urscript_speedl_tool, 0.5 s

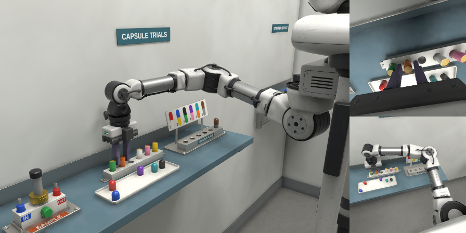R -175 436 960, 0 100 0, 63 0 78, 29. Base. Camera 484, 0 29 96, 100 0 0

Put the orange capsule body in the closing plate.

speedl(in_tool([0.000, 0.000, -0.022, 0.00, 0.00, 0.00]), a=5)
rq_move(218)
set_base([0.000, 0.000, 0.000])
